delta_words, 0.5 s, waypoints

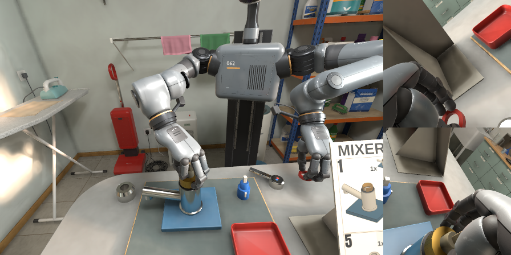R -18 315 346, 1 100 -1, 68 -2 -73, 43, tips 17 15 124, 26 75 125, 6 74 125, -14 43 57. L 312 366 402, 0 100 0, -4 0 100, 19, tips 17 -27 123, 25 -61 123, 6 -65 124, -13 -42 57. Base. Camera 453, -2 46 89, 100 4 0

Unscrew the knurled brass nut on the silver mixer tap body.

R right 22 up 3 near 55 tipaway 0 open 14t500493499i501510500m500510500r500498504 L right 1 near 1 ccw 1 close 14t502488496i500505498m500508497r500500500 B500500499
